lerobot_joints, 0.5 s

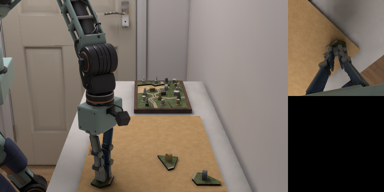R joints 37 49 -22 88 23 48 -26, 378 -441 42, 0 0 -100, -67 -74 0, 11. Torso joints 366. Base. Camera 331 -1270 553, 16 92 -36, 99 -17 1
{"j1.pos": 36.7, "j2.pos": 49.1, "j3.pos": -22.3, "j4.pos": 87.5, "j5.pos": 22.9, "j6.pos": 47.7, "j7.pos": -25.6, "grip.pos": 8, "t1.pos": 366.1, "forward.pos": 0.0, "left.pos": 0.0, "turn_left.pos": 0.0}

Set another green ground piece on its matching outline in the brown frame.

{"j1.pos": 30.3, "j2.pos": 40.7, "j3.pos": -21.3, "j4.pos": 93.2, "j5.pos": 17.9, "j6.pos": 49.5, "j7.pos": -28.6, "grip.pos": 6, "t1.pos": 366.0, "forward.pos": -0.1, "left.pos": -0.2, "turn_left.pos": 0.0}
